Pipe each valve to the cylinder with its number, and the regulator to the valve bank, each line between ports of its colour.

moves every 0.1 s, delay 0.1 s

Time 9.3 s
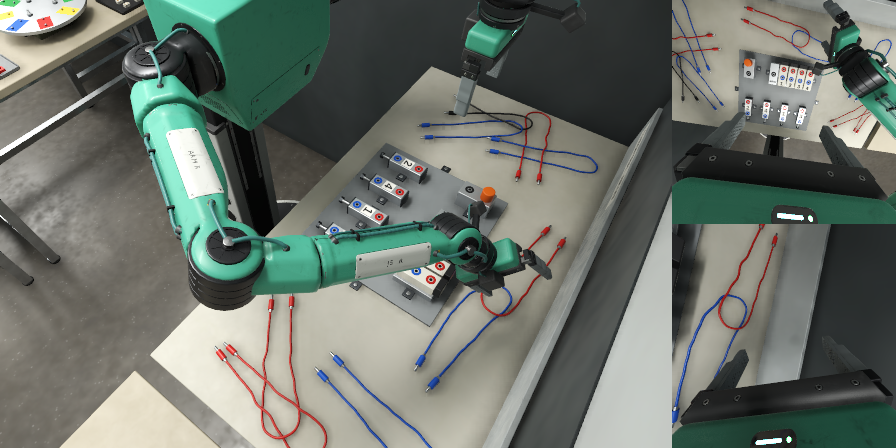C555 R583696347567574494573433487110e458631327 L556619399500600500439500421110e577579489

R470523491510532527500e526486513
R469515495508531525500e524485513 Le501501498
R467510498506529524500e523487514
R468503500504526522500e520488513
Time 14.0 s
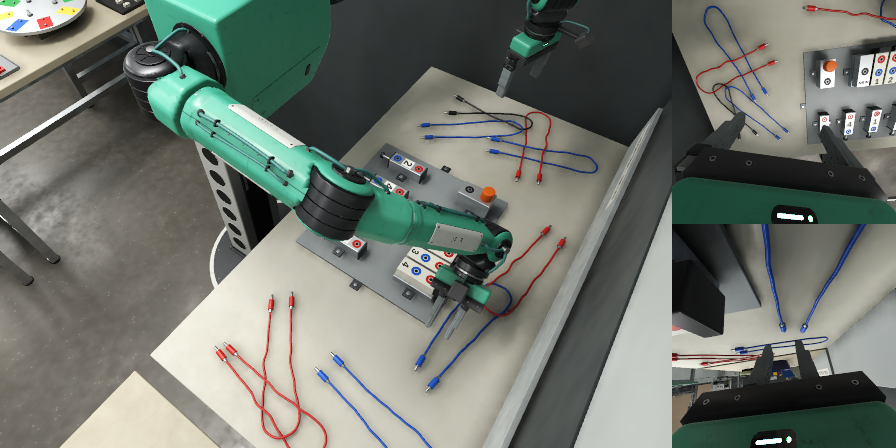C555 R548723335457567440581500442033e495633355 L605667464500600500418500443110e585613555

L521536530500505499500
L518533528500504499500
L514526522500503499500
L510518515500502500500
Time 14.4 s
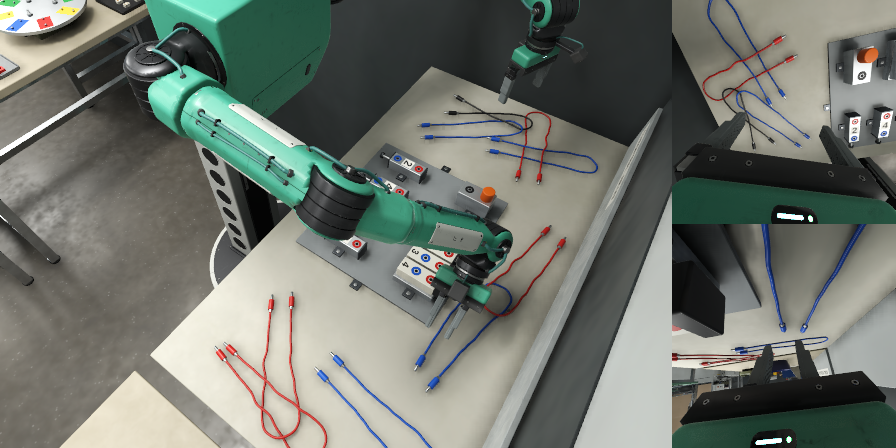C555 R548723335457567440581500442033e495633355 L615683477500600500414500449110e582620564

L504508507500501500500
hold
hold
hold
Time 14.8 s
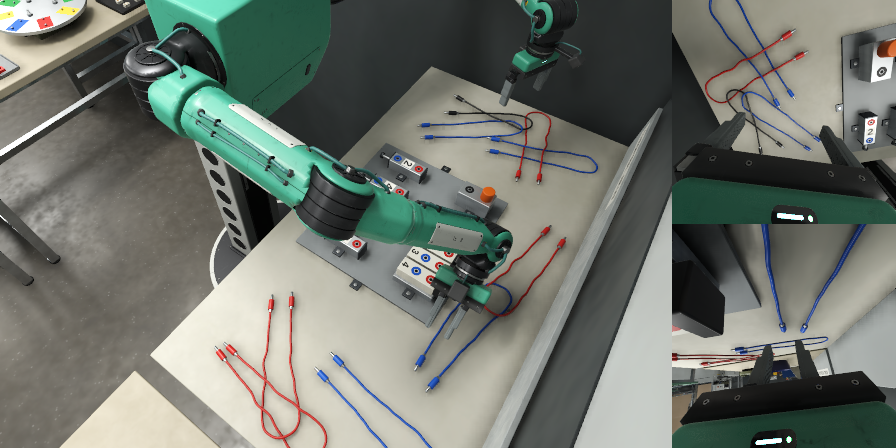C555 R548723335457567440581500442033e495633355 L618689481500600500413499450110e581622567

hold
hold
R499499500 L498498500
L497497499
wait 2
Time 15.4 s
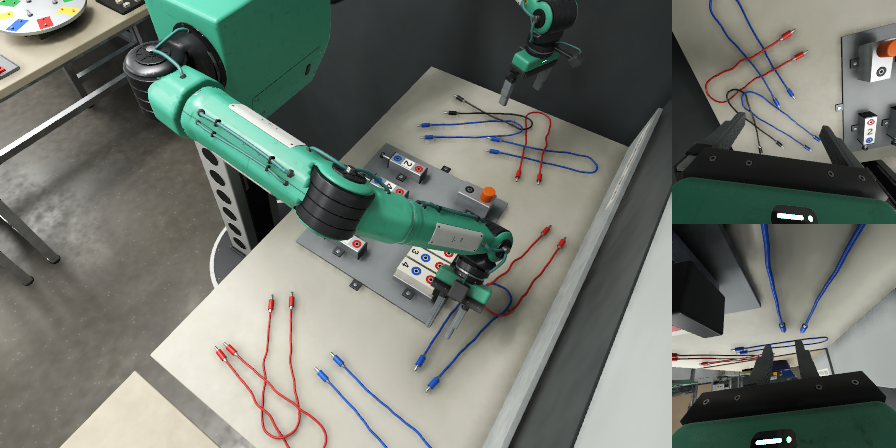C555 R548723335457567440581500442033e495633355 L618688481500600500413500450110e581622567

hold
R494505494
R489511487500500500496
R484516480e489513490
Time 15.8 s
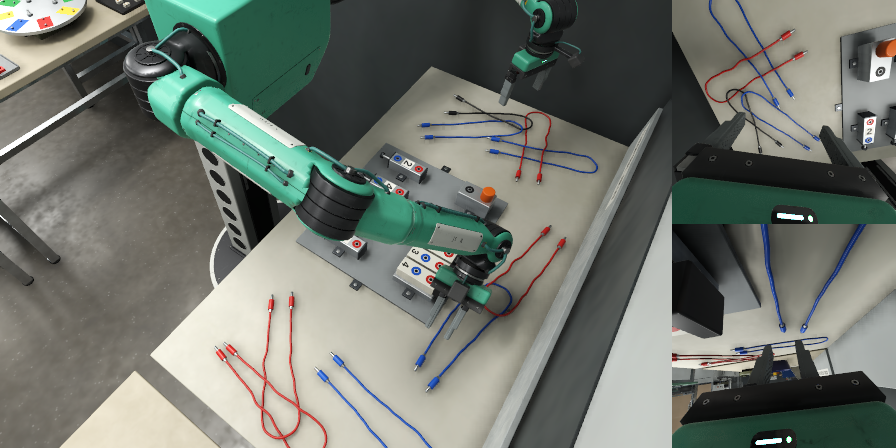C555 R548723335457567440581500442033e495634354 L617688481500600500413500450110e581622567

R483518478e486518488
R485519482e488522491
R490519488e492520497
R495517494e497519502
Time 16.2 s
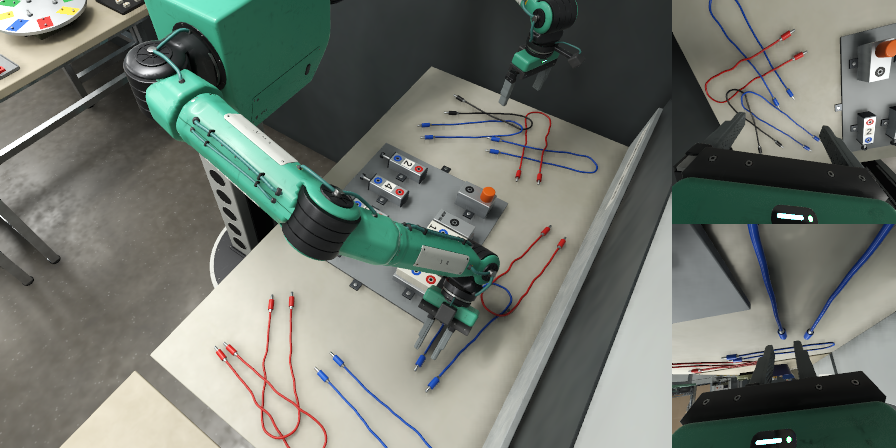C555 R541731326456567440581501442029e489640349 L617688480500600500413500450110e581622566

R498513498e499517504
R499507500e501512504
Re499507502
hold
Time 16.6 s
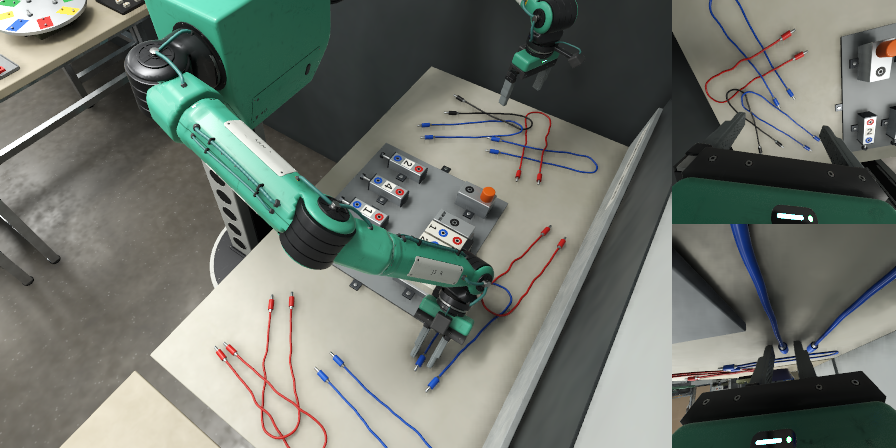C555 R540737325456567440581501442029e488646350 L618688481500600500413500450110e581622567

hold
R498501500500500499471
hold
hold
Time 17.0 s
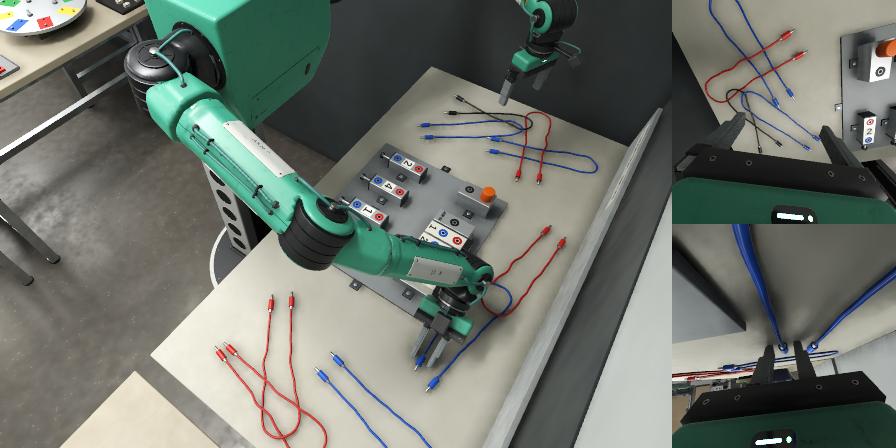C555 R540737325456567440581501442019e488647349 L617688481500600500413500450110e581622566

hold
hold
hold
R498489500
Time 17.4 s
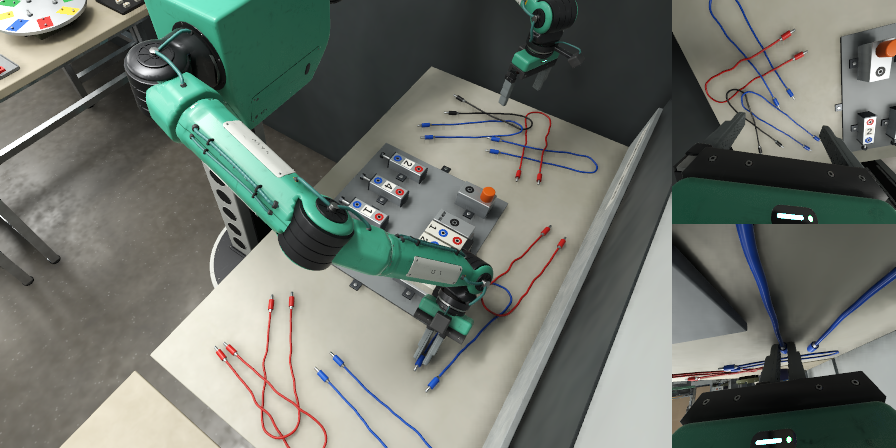C555 R540737325457567440581500442011e488647349 L617688481500600500413500450110e581622566

R498476501502500498500
R499462506508500495500e489469482
R499454513514500491500
R500449518518501488500
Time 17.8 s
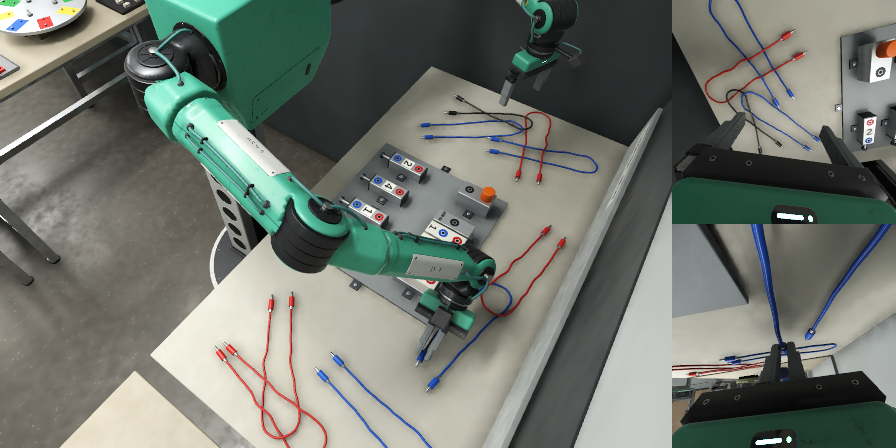C555 R540731325458569441582500442011e484639344 L618688480500600500413500450110e581622566

R500449520520501486500
R501456525522501485500
R502465531524501484500e467487480
R504478536524500484500e471496484
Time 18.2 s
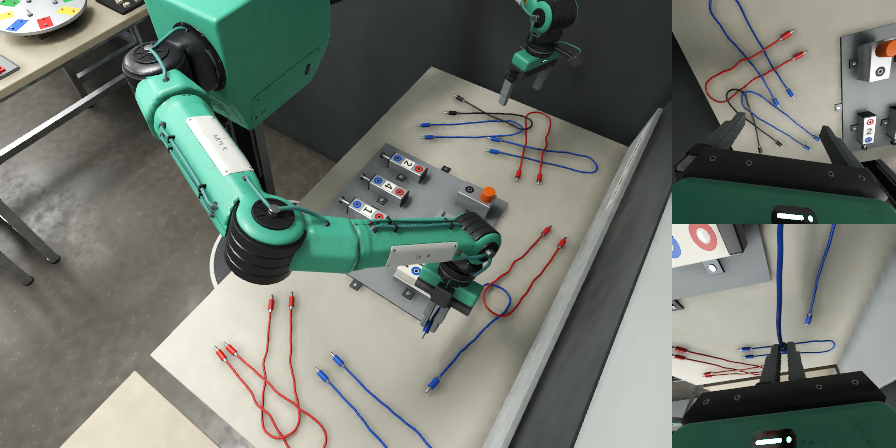C555 R541708335476591466581500442011e469626332 L617688481500600500413500450110e581622567

R505487540524500483500
R504495543524500483500
R504499544524500483500
R505501544524501483500
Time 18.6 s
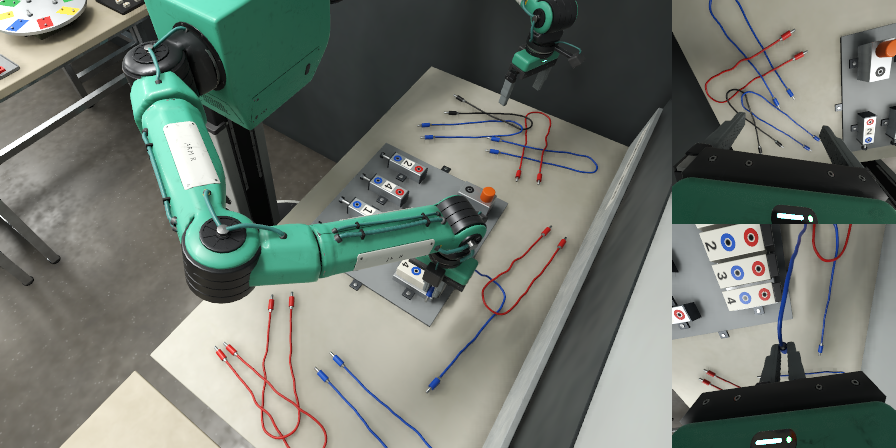C555 R543702349496600494581500441011e456627326 L618688481500600500413500450110e581622567

R505501544525501483500
R504503543524500483500e479529496
R504506541523500483500e480531498
R504514535522500485500e482536501
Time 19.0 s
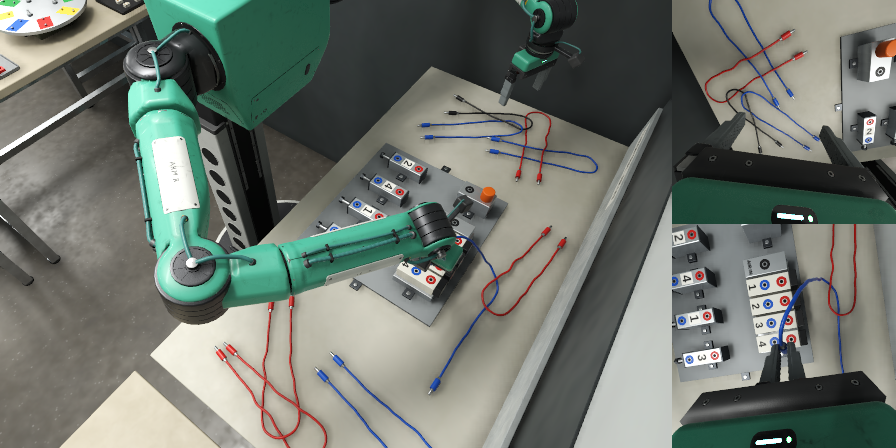C555 R546703369523592532580500441011e446638323 L617688481500600500413500450110e581622567

R503522527519501487500
R501526516511501492500
R500524506504500496500
R500513501
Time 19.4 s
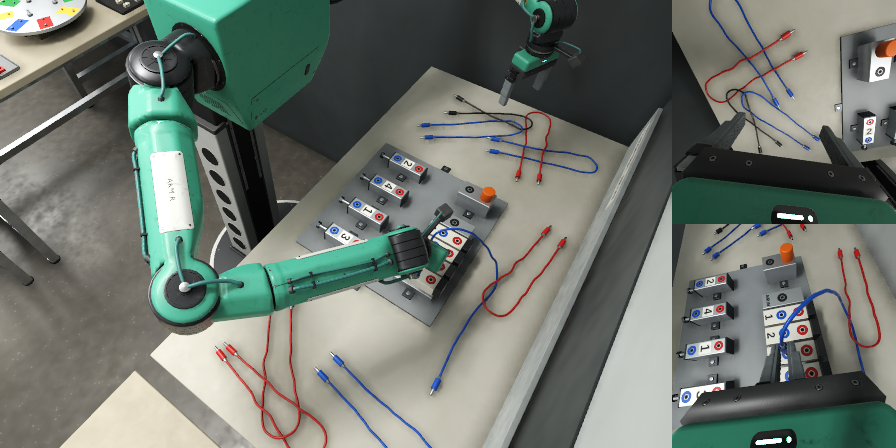C555 R548711381539576553580501440011e439652324 L617688481500600500413500450110e581622567

R499504501
hold
hold
hold
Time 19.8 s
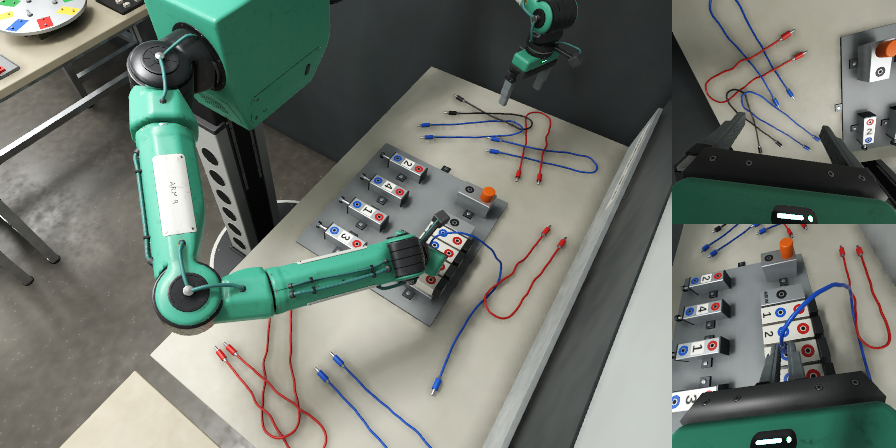C555 R548715381540575553580500440011e439654325 L617688481500600500413500450110e581622566

hold
R498502499
R498504498
R498505499
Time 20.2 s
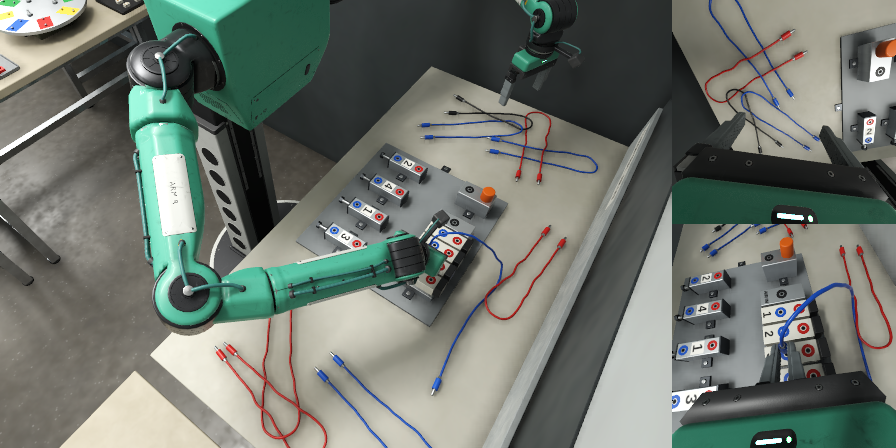C555 R548715381539575553580500440011e439655325 L617688481500600500413500450110e581622566

R498504500
R499504500
R499503499
R499502500
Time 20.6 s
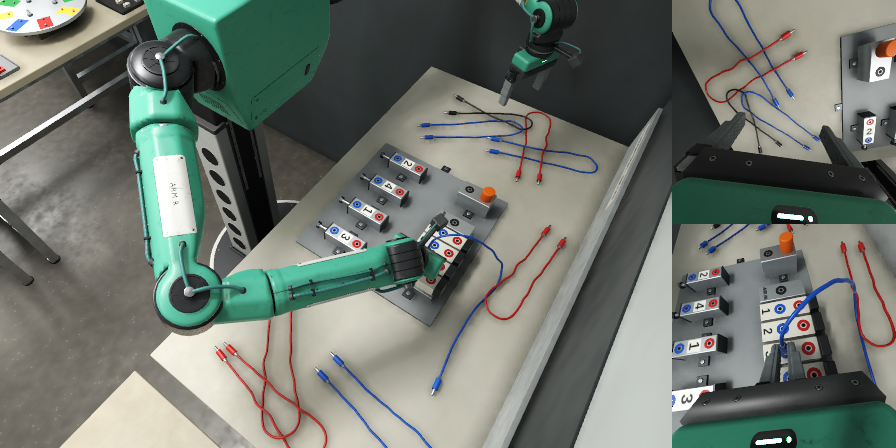C555 R548717381539575553580500440011e439656325 L617688481500600500413500450110e581622566

R499501500
R499501500
hold
hold
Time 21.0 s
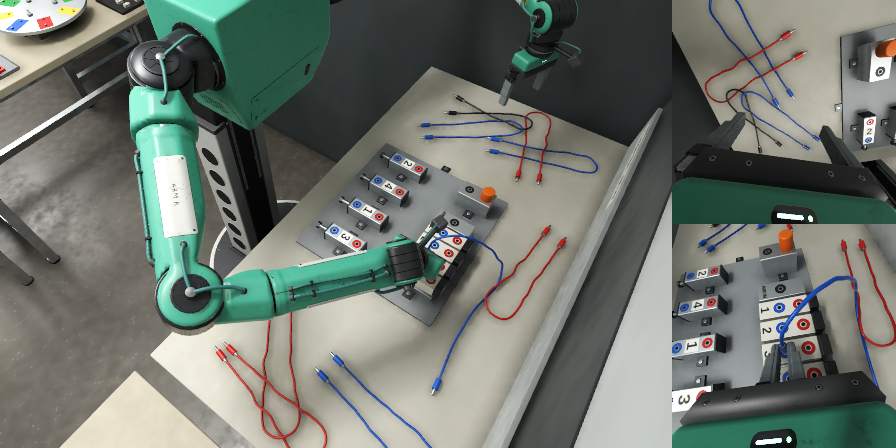C555 R548718381539575553580500440011e439656325 L617688481500600500413500450110e581622566

R499504500
R499508500
R499510500
R499511500
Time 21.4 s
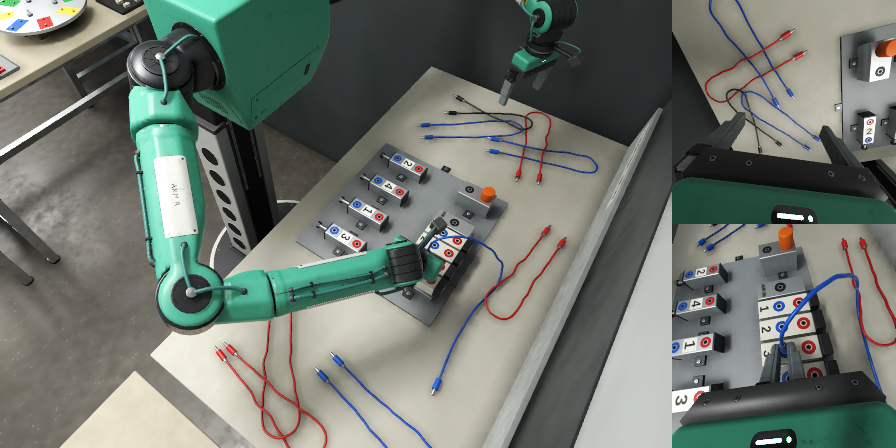C555 R548720381540574554580500441011e439657326 L617688481500600500413500450110e581622566

R499514500497501502500e508500502
R499516500496501504500e511498502
R499514500500500501500e501505502
R498513499505500497500e493514503
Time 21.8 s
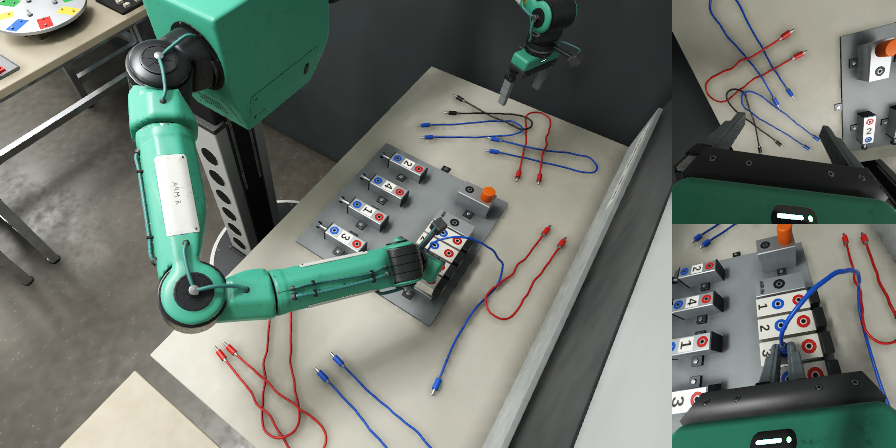C555 R548721381539576553580500440011e441657326 L617688481500600500413500450110e581622566

R498513499502500499500
R499512500496500503500
R499512500
hold
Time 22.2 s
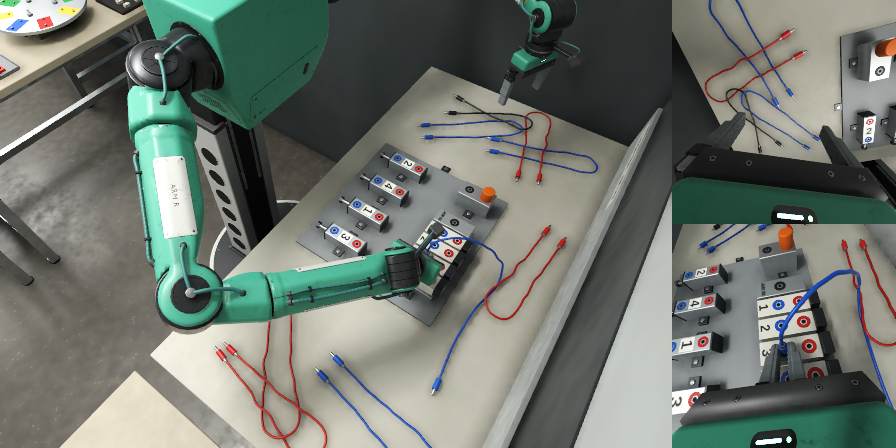C555 R548721381541573555580500441011e439659326 L617688481500600500413500450110e581622566

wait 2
R499508500
R499504500
R499501500
R499498500
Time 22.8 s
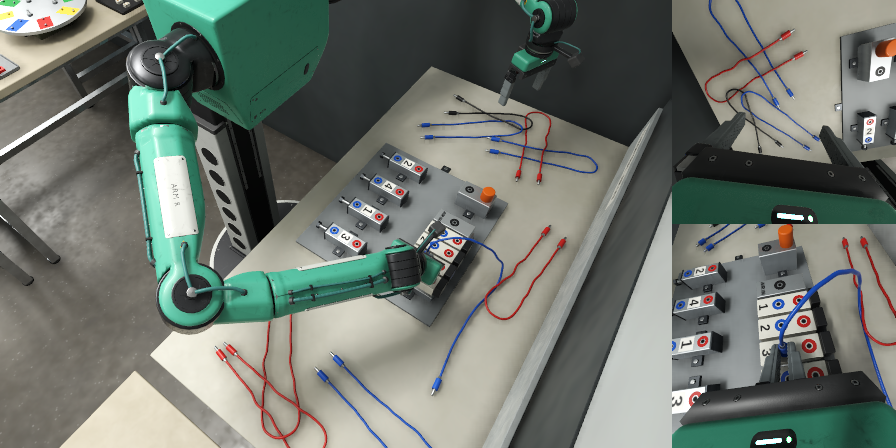C555 R548721381540574555580500441011e439658326 L617688481500600500413500450110e581622566

hold
hold
R499497500500501500510
R499497500500500500509
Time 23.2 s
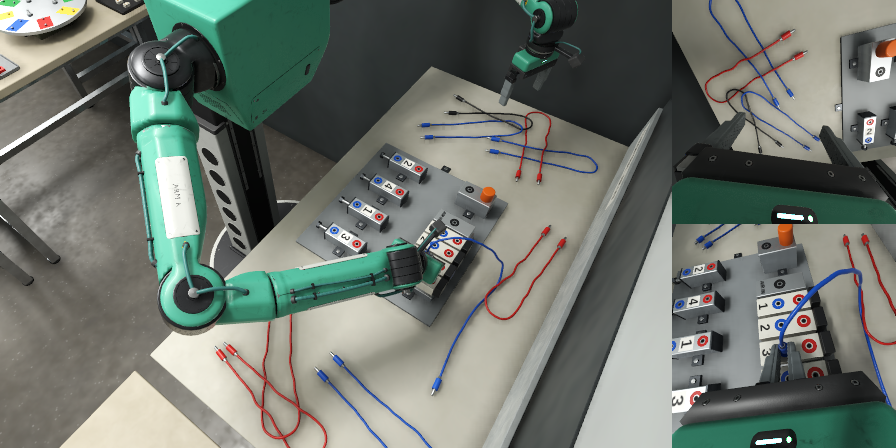C555 R548721381539575554580500441011e440657326 L617688481500600500413500450110e581622566

hold
hold
hold
hold
R494491494
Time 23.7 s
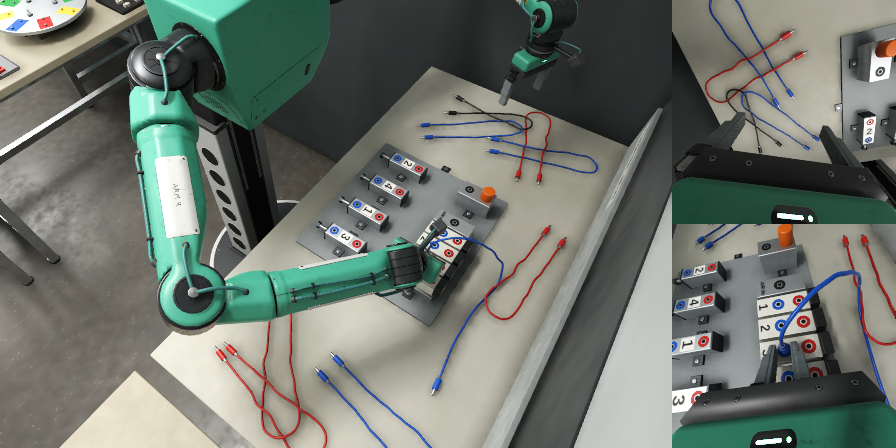C555 R548721381539575554580501441020e440657326 L617688481500600500413500450110e581622567

R489480487
R486467483498500501500
R486459483495500503500e492472491
R491454487489500508500e505461492
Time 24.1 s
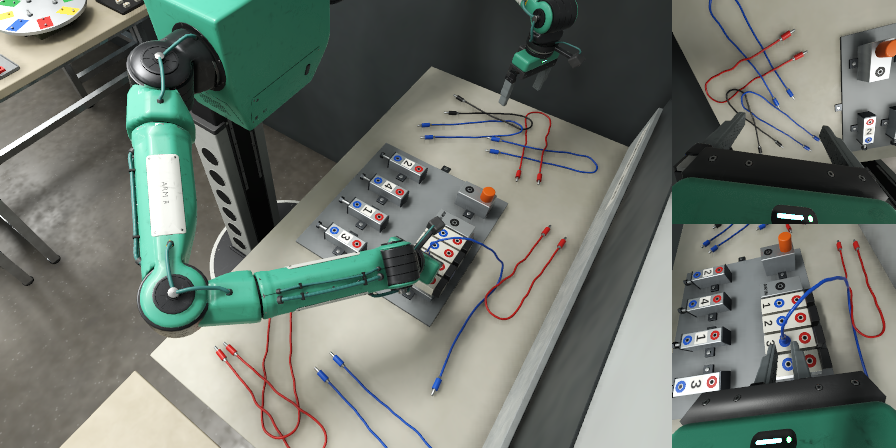C555 R544711375538576552580500440020e435653323 L617688480500600500413500450110e581622567

R496455488484499512500e519457496
R502470482480499515500e532462502
R506489472477498516504e539469507
R508503465477498517500e542477511
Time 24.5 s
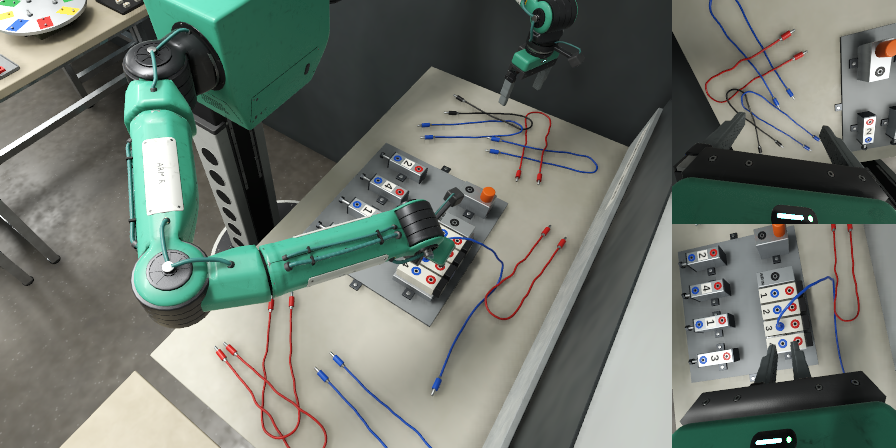C555 R543696368523592531581500441020e441636321 L617688481500600500413500450110e581622566

R508508461476498517508e543479514
R509510459476498516500e544483517
R509510459476498516504e544487520
R509511459475498516500e544491523
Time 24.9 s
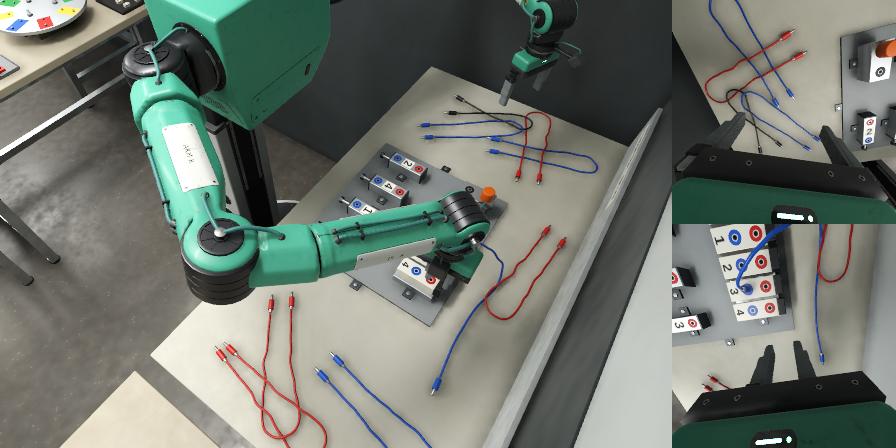C555 R547699350498600498582501443032e458627326 L617688480500600500413500450110e581622566

R509514460475498515500
R509520462475498515500
R508527465475498515500
R507534470476498515500
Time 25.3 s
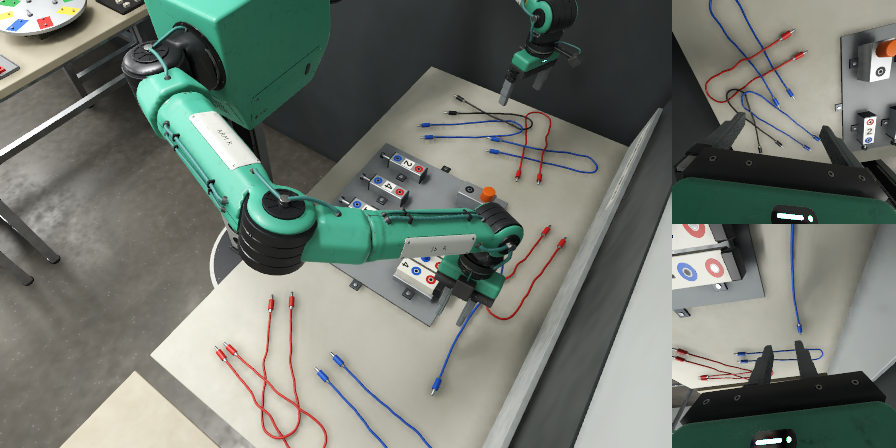C555 R551706334476590463584500446032e475625336 L617688481500600500413500450110e581622567

R506538475478498513500
R504534482482498510500
R502524489487498507500e522525529
R500513495e514514518
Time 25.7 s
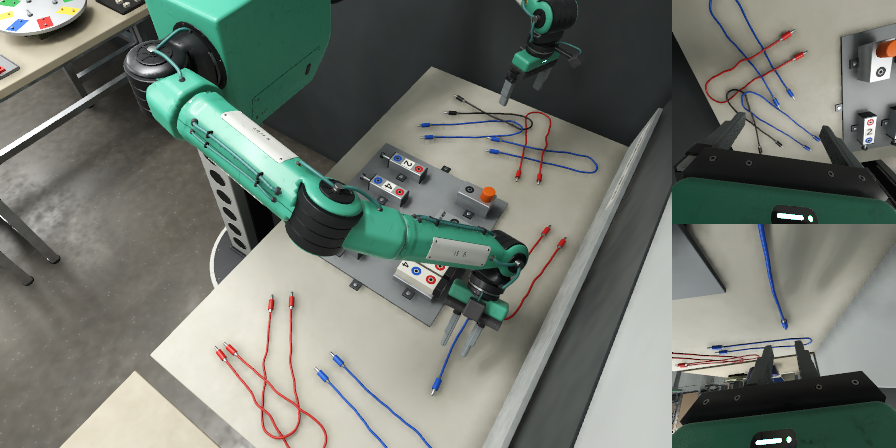C555 R554720324462570440585501447032e491637350 L618688481500600500413500450110e581622567

hold
hold
hold
hold
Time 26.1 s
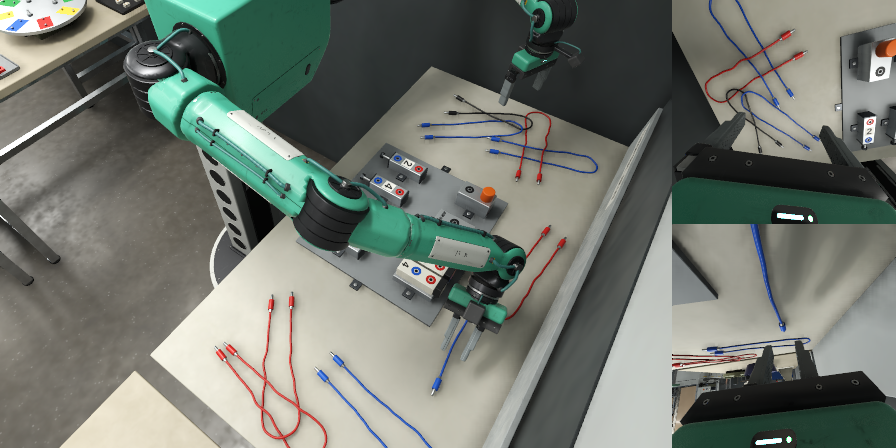C555 R554722323461567437585500448032e494639354 L617688481500600500413500450110e581622567

hold
R498500500
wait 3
R494505493
R490511486499501500497
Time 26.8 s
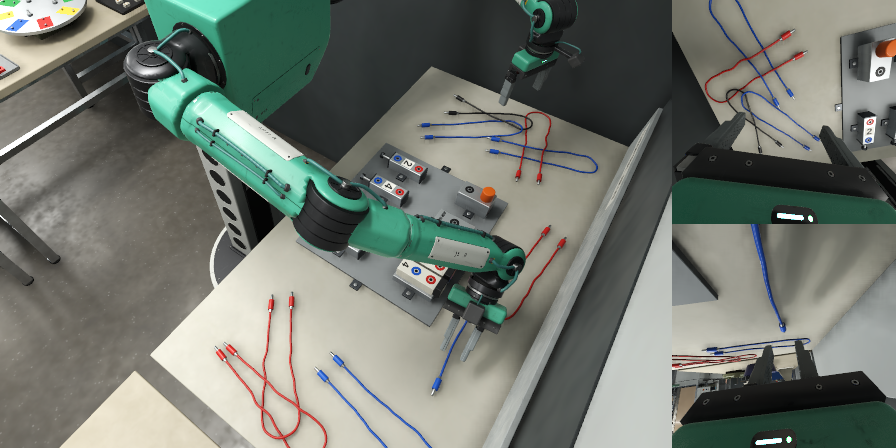C555 R554723323461567437586500448032e494639354 L617688481500600500413500450110e581622567

R486517480
R485519478
R487520482
R491519488
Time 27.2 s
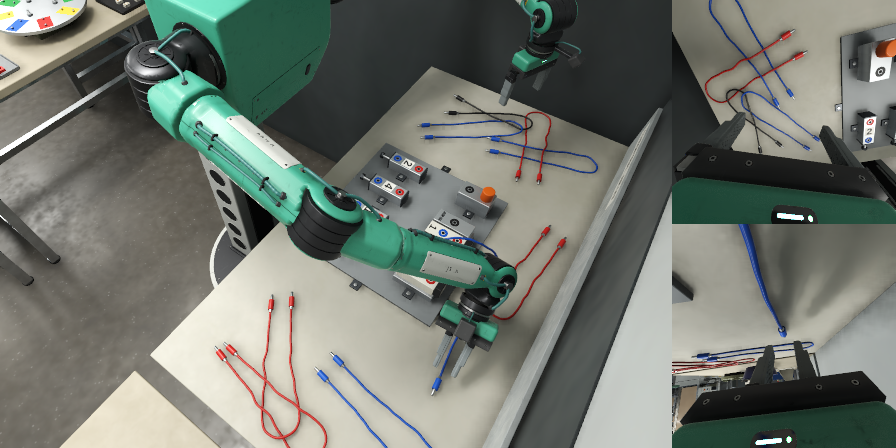C555 R549730316461567437585500447029e491644352 L617688481500600500413500450110e581622567

R495516495
R498513498
R499507500
hold
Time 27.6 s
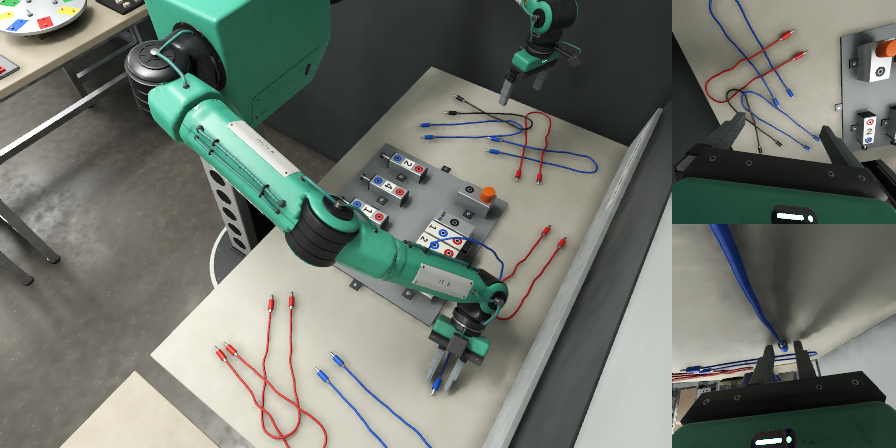C555 R547737312461567437585500447029e490649353 L617688481500600500413500450110e581622567

R498502500
hold
R498502500501500499471
hold
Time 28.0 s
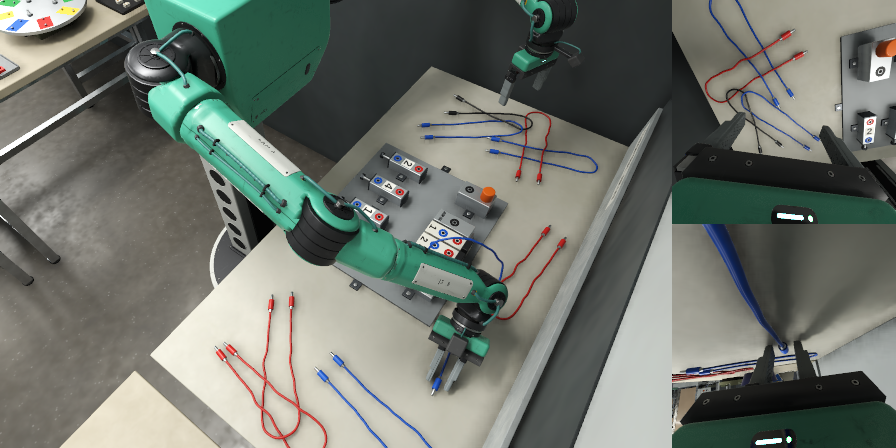C555 R547737312460566437585500447029e490650353 L617688481500600500413500450110e581622566

hold
hold
hold
hold
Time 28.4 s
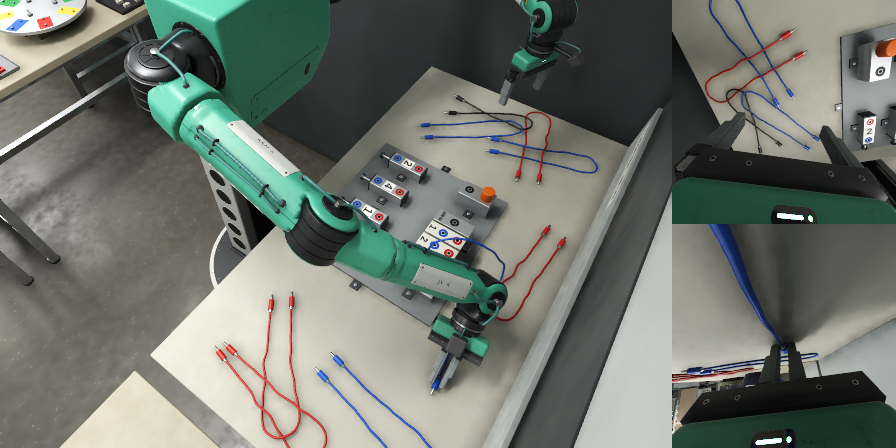C555 R547737313460567437585501447011e490650353 L617688481500600500413500450110e581622566

R499490500
R497477503502500498500e497478489
R489466514507501495500e484464474
R481462527513501492500
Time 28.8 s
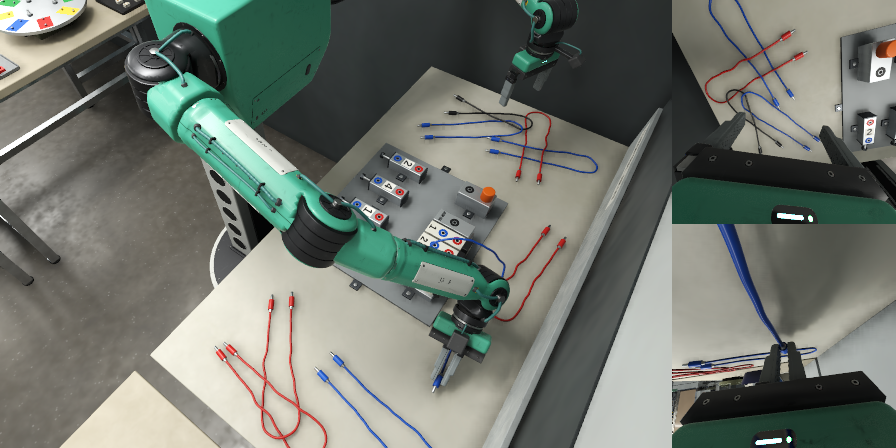C555 R547731314462569439585500447011e489645350 L618688480500600500413500450110e581622566

R476461536518501490500
R473464541520502489500
R472472545521502488500e453480469
R471480548521502487500e453488473
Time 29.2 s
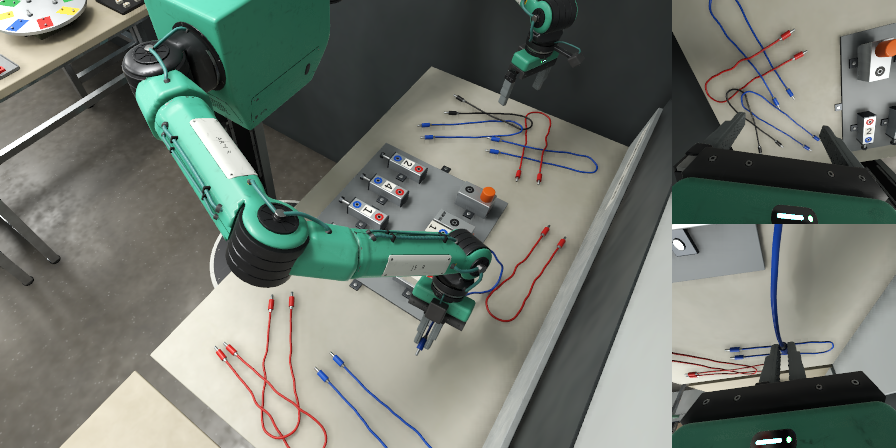C555 R537716329474587459584499446011e472629334 L617688481500600500413500450110e581622567

R469487552522502487500e453498477
R467491553522501488500e452503480
R467493553521501487500e453509484
R467494554521502487500e454511487
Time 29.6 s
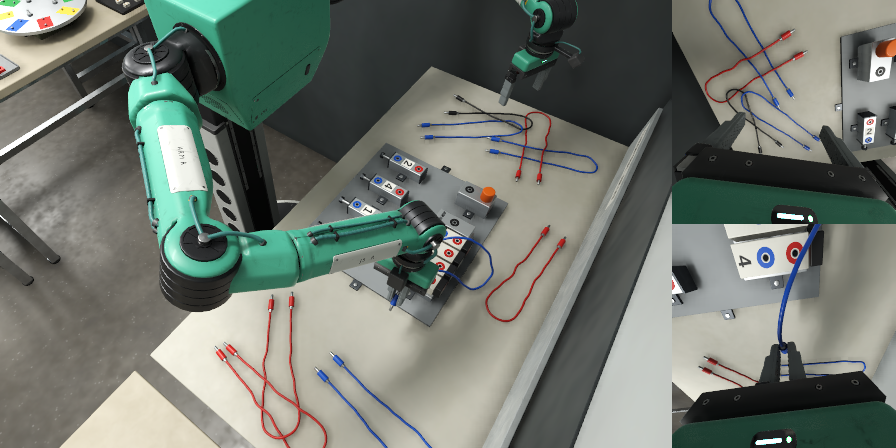C555 R526711349489598484583500444011e451626324 L617688481500600500413500450110e581622567

R468494554521501487500e455511490
R467493555521501487500
R468492553521501486500
R467494554522501486500
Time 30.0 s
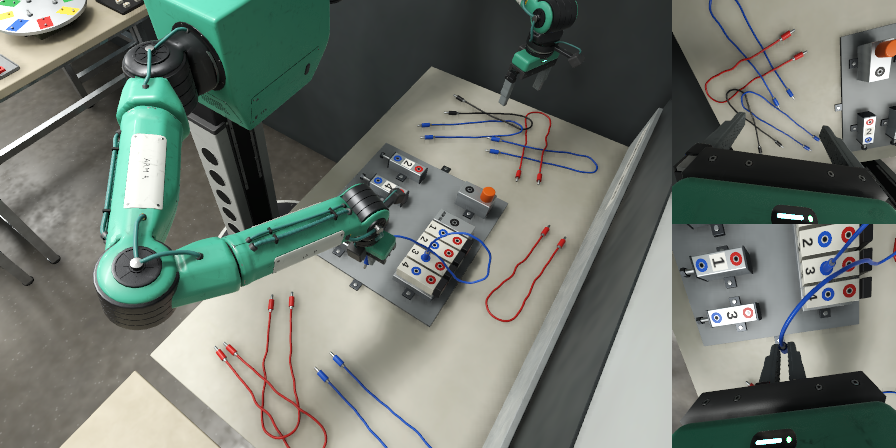C555 R511708375512598516582500442011e430631319 L617688481500600500413500450110e581622566

R468498554522501485500e452519500
R469503552522501485500e455520503
R473513544520501486500e461521505
R479521535517501488500
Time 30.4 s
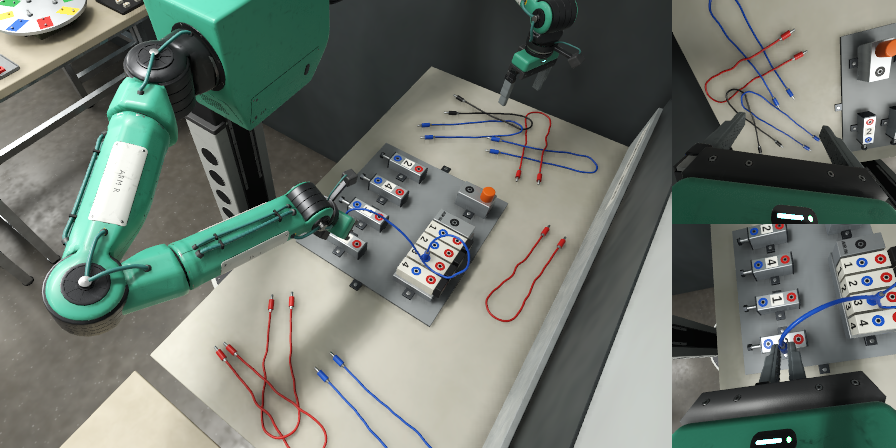C555 R499708397532584544581500441011e410638319 L617688481500600500413500450110e581622566

R488525521510501493500
R495523508
R498515502
hold
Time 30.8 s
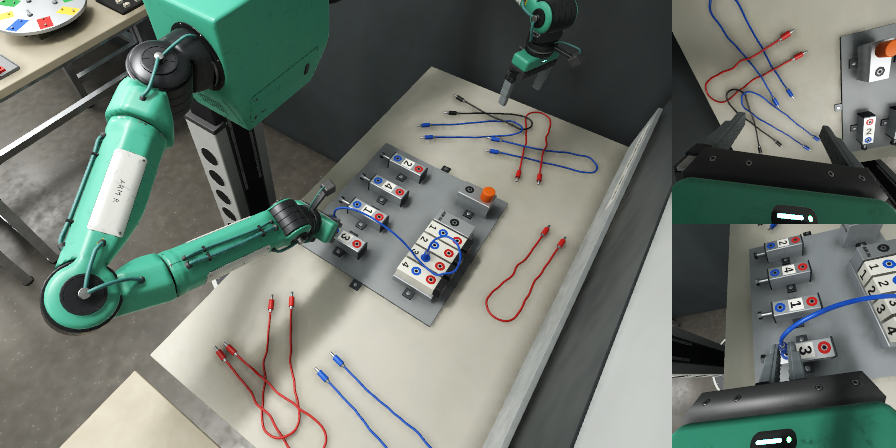C555 R495718404540574554580501440011e403646322 L617688480500600500413500450110e581622566

hold
hold
hold
R500499500
hold
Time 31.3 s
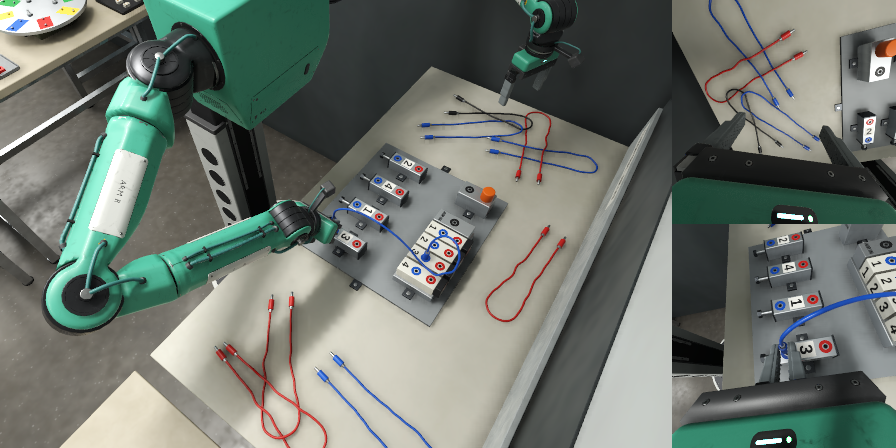C555 R494718404540575553580500440011e403647322 L617688481500600500413500450110e581622566

R500499500
hold
hold
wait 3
R499503501
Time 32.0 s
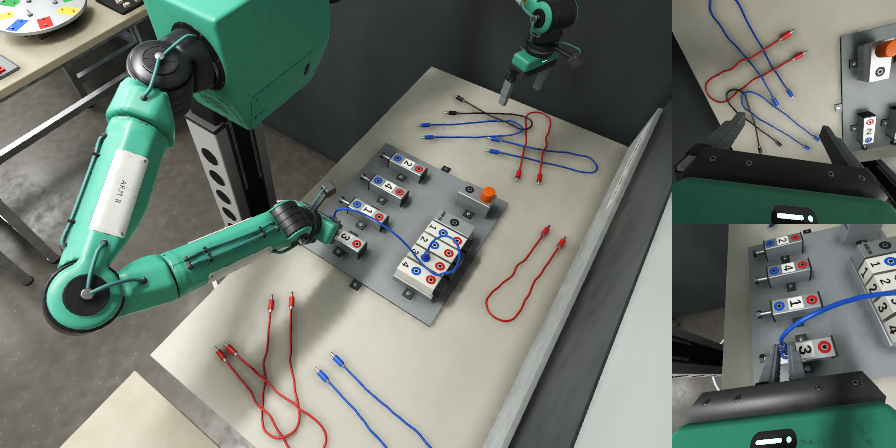C555 R495718404540575553580500440011e403647322 L617688480500600500413500450110e581622566

R499506501
R499506500
R498504500
R498503500
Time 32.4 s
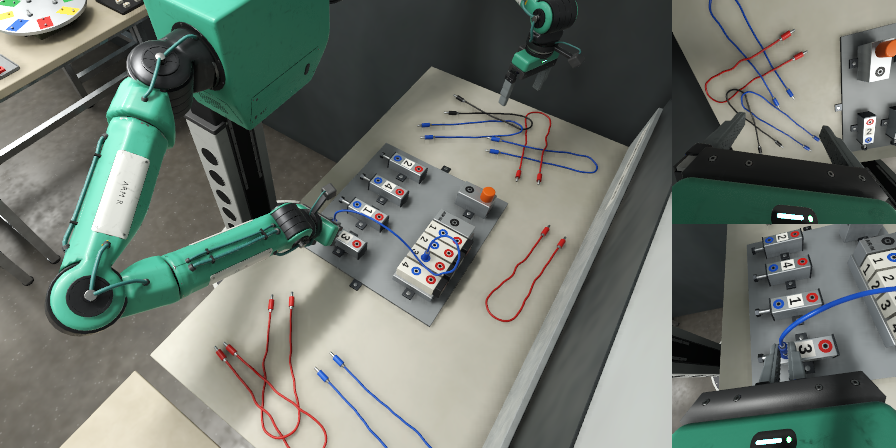C555 R495721404540575553580500440011e404648322 L617688480500600500413500450110e581622566

R499503501
R499503501
R499502501
hold
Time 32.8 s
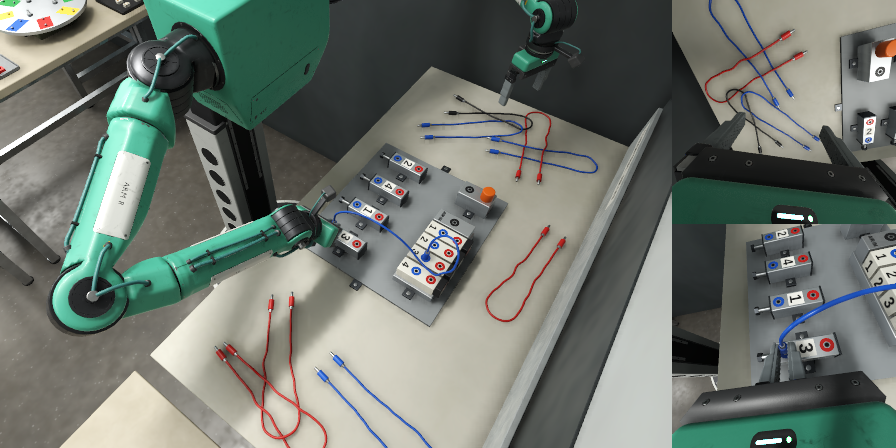C555 R495722404540575553580500440011e404649322 L617688480500600500413500450110e581622566

R499500500
hold
hold
R499504500
R499508500
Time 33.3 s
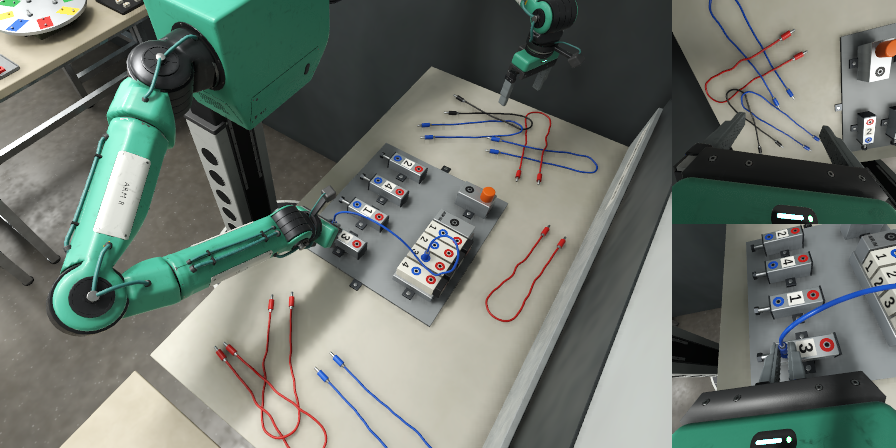C555 R495722404540575554580500440011e404649322 L617688481500600500413500450110e581622566

R499510500
R499511500
R499514501497500502500
R500516501496500503500
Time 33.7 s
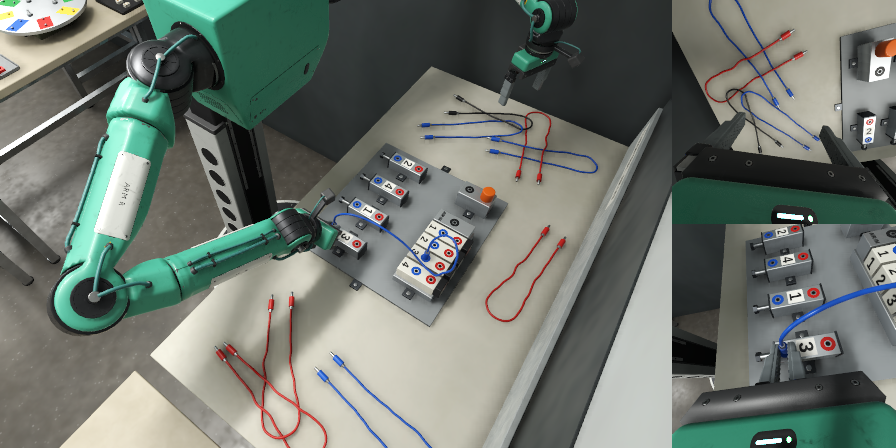C555 R495724404540574554580500440011e404650322 L617688481500600500413500450110e581622566

R499512500501500500500
R499512499505500497500
R499512500501500500500e504502499
R499511500496500504500
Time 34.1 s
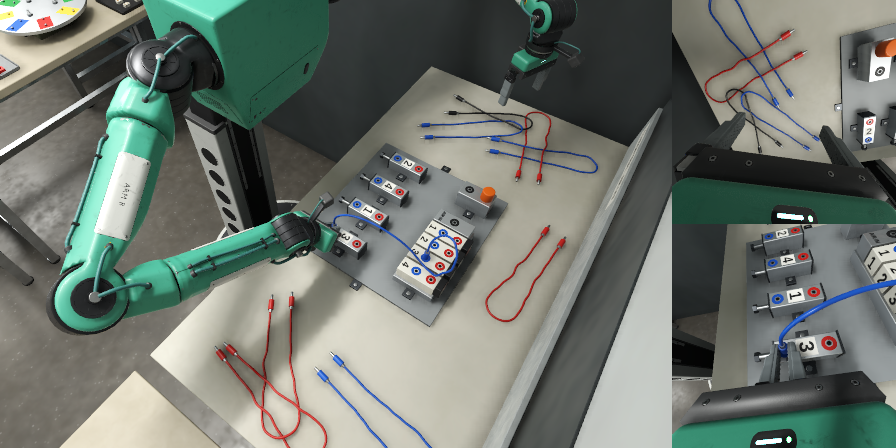C555 R495726404542571557580500440012e403650322 L617688481500600500413500450110e581622566

R499511500495500504500
hold
hold
R499507500
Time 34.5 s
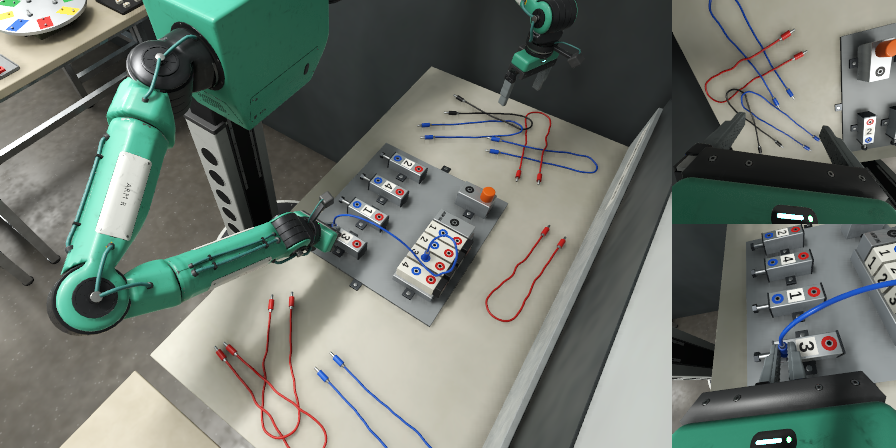C555 R495726404541572555580500440011e404650322 L617688481500600500413500450110e581622566

R499504500
R499501500
R499498500
hold
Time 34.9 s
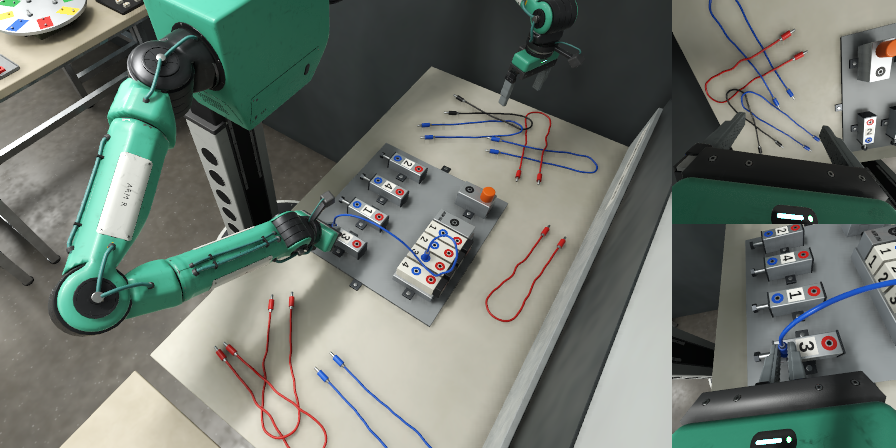C555 R495726404541573555580500440011e405650322 L617688481500600500413500450110e581622566

hold
R499498500499500500510
R499498500500500500508
hold
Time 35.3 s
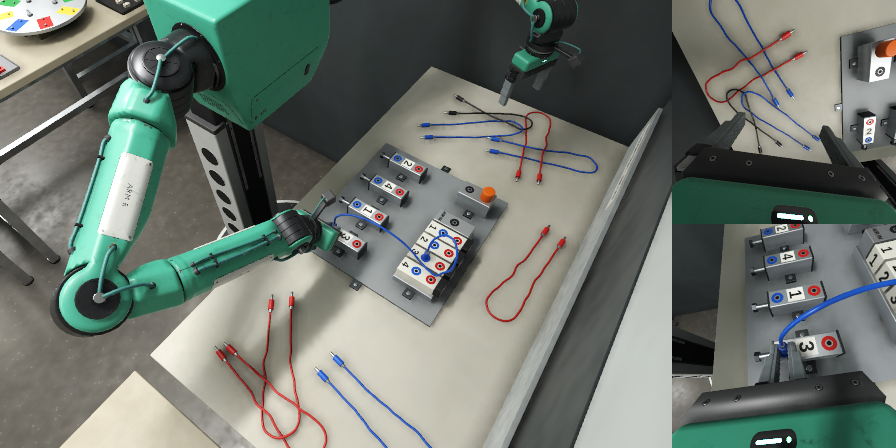C555 R495725404540574554580500440021e405650322 L617688481500600500413500450110e581622566

hold
hold
hold
R494490494
R489479487499500501500
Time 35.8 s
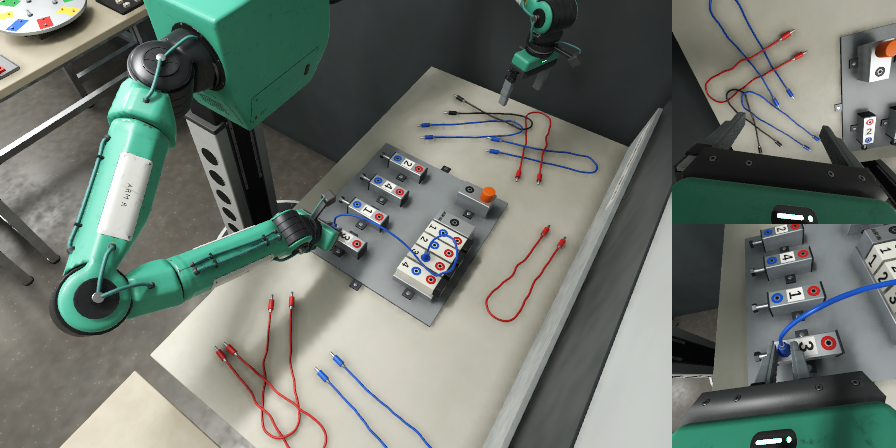C555 R495725404540574554580500440019e405650322 L617688480500600500413500450110e581622566

R486469484494500504500
R487464487489500508500
R491466492483500513500
R496471497478500517500e547480491
